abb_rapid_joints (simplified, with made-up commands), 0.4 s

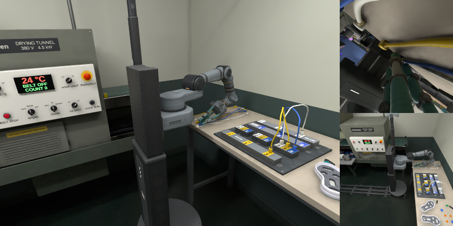R joints -10 -6 77 80 -22 106 -114, 341 124 875, -91 -5 -42, 42 -6 -91, 23. Torso joints 792. Base. Camera -355 -874 1385, 39 86 -34, 90 -43 -5
MoveAbsJ [-10.1,-5.7,77.1,80.2,-22.2,106.0,-114.2], v10, fine, tool0;
g_MoveTo 23.2;
Set_torso [792.2];
Set_base [0.0,0.0,0.0];

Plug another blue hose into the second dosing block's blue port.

MoveAbsJ [-10.1,-5.7,77.3,80.9,-21.6,104.9,-113.8], v10, fine, tool0;
g_MoveTo 20.6;
Set_base [0.1,0.0,0.0];
